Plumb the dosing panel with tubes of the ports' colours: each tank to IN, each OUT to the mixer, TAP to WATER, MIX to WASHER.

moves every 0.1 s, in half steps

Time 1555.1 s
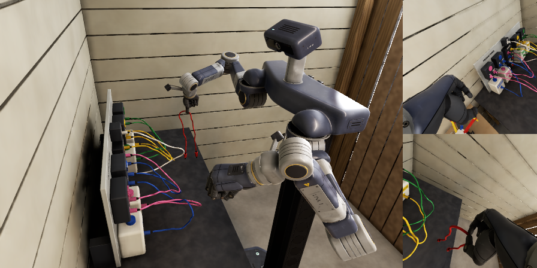C530 R486664586500600500505500600000t518537607i520553608m506545564r490542557l478541552e539604613 L514626389483596522595522479012t515472624i516434625m506456575r490460566l479461559e595642369

hold
hold
hold
hold
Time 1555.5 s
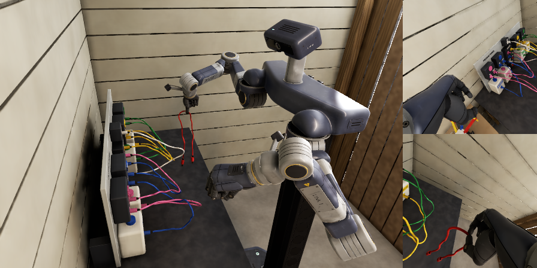C530 R486664586500600500505500600000t518537607i520553608m506545564r490542557l478541552e539604613 L514626389483596522595522479012t515472624i516434625m506456575r490460566l479461559e595642369

hold
hold
hold
hold
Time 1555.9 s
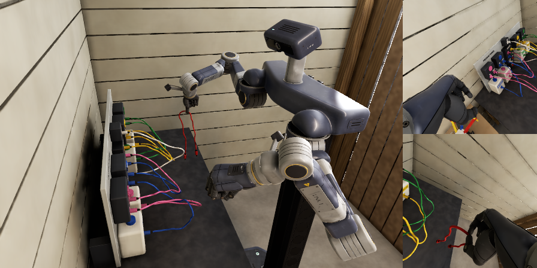C530 R486664586500600500505500600000t518537607i520553608m506545564r490542557l478541552e539604613 L514626389483596522595522479012t515472624i516434625m506456575r490460566l479461559e595642369

hold
hold
hold
hold
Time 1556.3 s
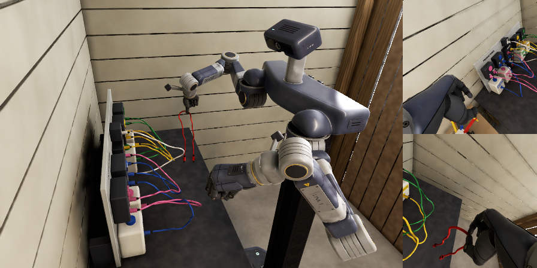C530 R486664586500600500505500600000t518537607i520553608m506545564r490542557l478541552e539604613 L514626389483596522595522479012t515472624i516434625m506456575r490460566l479461559e595642369

hold
hold
hold
hold
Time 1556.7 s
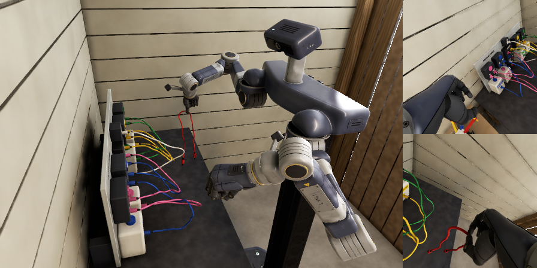C530 R486664586500600500505500600000t518537607i520553608m506545564r490542557l478541552e539604613 L514626389483596522595522479012t515472624i516434625m506456575r490460566l479461559e595642369

hold
hold
hold
hold
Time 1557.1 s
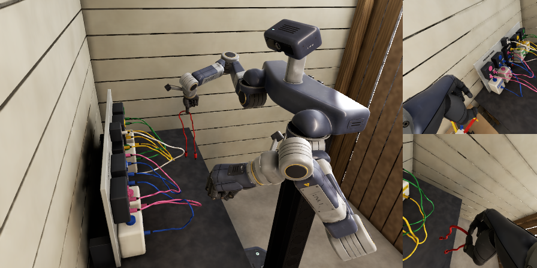C530 R486664586500600500505500600000t518537607i520553608m506545564r490542557l478541552e539604613 L514626389483596522595522479012t515472624i516434625m506456575r490460566l479461559e595642369

hold
hold
hold
hold
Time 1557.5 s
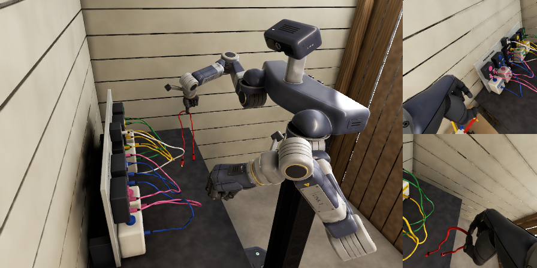C530 R486664586500600500505500600000t518537607i520553608m506545564r490542557l478541552e539604613 L514626389483596522595522479012t515472624i516434625m506456575r490460566l479461559e595642369

hold
hold
hold
hold
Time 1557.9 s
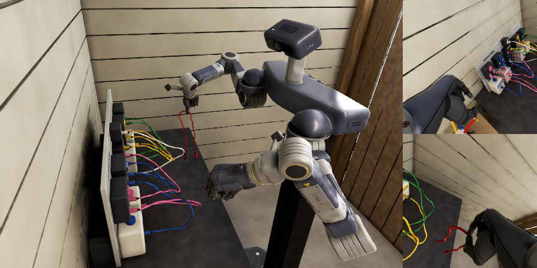C530 R486664586500600500505500600000t518537607i520553608m506545564r490542557l478541552e539604613 L514626389483596522595522479012t515472624i516434625m506456575r490460566l479461559e595642369

hold
hold
hold
hold
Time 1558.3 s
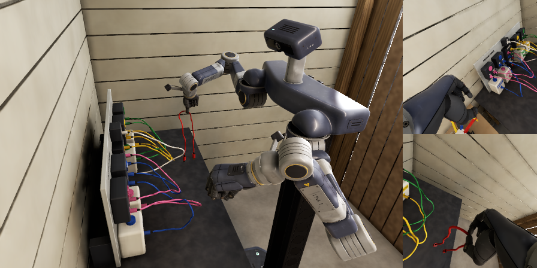C530 R486664586500600500505500600000t518537607i520553608m506545564r490542557l478541552e539604613 L514626389483596522595522479012t515472624i516434625m506456575r490460566l479461559e595642369

hold
hold
hold
hold
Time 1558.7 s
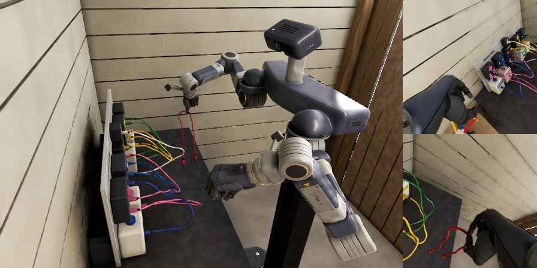C530 R486664586500600500505500600000t518537607i520553608m506545564r490542557l478541552e539604613 L514626389483596522595522479012t515472624i516434625m506456575r490460566l479461559e595642369

hold
hold
hold
hold
